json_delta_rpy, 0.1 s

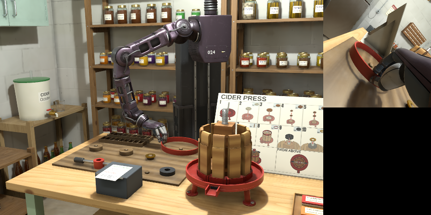R 210 -306 37, 31 30 -90, 65 63 43, 0, tips 13 35 103, 18 45 105, 3 45 105, -10 50 102, -24 42 92. Base. Camera 1655 -744 526, -94 28 -22, 29 96 -2

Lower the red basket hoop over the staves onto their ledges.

{"arm": {"position": {"x": 0.0, "y": -0.4, "z": 6.3}, "rotation": {"roll": 0.7, "pitch": -0.7, "yaw": 0.0}, "index": {"index_x": -0.4, "index_y": -1.3, "index_z": -0.9}, "middle": {"middle_x": -0.6, "middle_y": -0.9, "middle_z": 0.1}}}
